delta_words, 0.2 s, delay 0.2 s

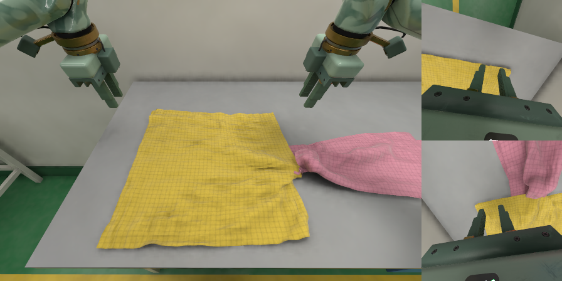R 236 241 358, -2 99 13, -1 13 -99, 28. L -236 242 359, 0 99 13, 0 -13 99, 28. Base. Head 0 48. Camera 515, 0 74 67, 100 0 0

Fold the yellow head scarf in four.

R left 21 down 18 away 37 tipnear 3 open 3 L right 28 down 18 away 47 tipnear 3 open 3 B500500500
